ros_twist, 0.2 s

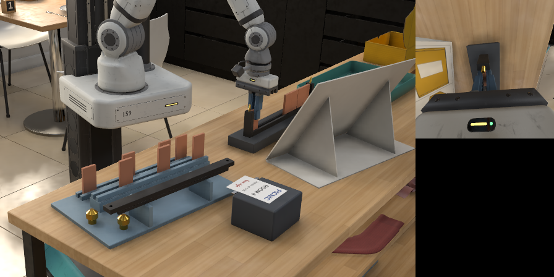R 452 213 91, 1 -1 -100, -96 -29 0, 6. Base. Camera 1706 -864 732, -74 54 -40, 58 82 4

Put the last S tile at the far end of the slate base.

twist: {linear: {x: 0.000, y: 0.000, z: 0.000}, angular: {x: 0.00, y: 0.00, z: 0.00}}
gripper: {position: 0.024}
cmd_vel: {linear: {x: 0.000, y: 0.000}, angular: {z: 0.00}}
